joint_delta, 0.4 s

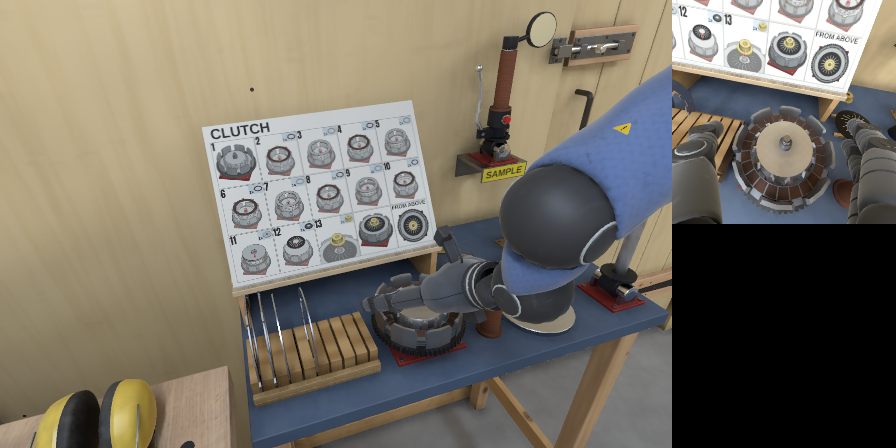R joints 115 21 -125 119 -66 -44 -84, 849 -80 117, 80 -6 -60, -3 -100 6, 152, tips 0 -92 176, 15 93 177, -15 91 178. Torso joints 603. Base. Camera 438 233 535, 80 -33 -50, -41 -91 -6

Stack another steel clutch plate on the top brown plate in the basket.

R506512589451490670666500t500500500i500499501m500500501 B500500500
